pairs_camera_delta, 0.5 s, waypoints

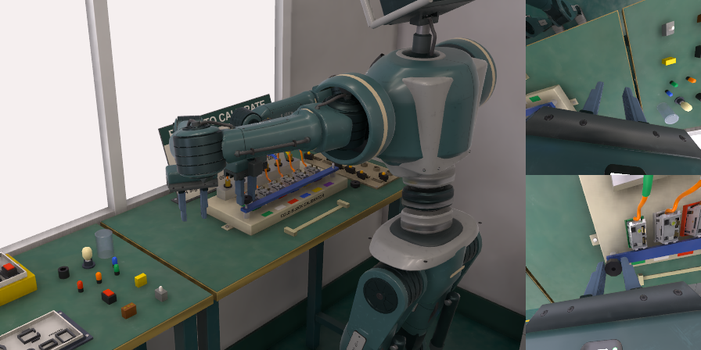R -44 59 1703, -1 91 42, 70 -30 65, 28. L -160 90 1531, 0 91 41, -96 11 -24, 36. Base. Camera 849, 0 -91 -42

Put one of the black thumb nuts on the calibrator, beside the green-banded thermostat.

R: position x=+0 y=+9 z=+4 rotation rx=+0.1 ry=+0.1 rz=+0.0 grip=-6 | L: position x=+0 y=+0 z=+0
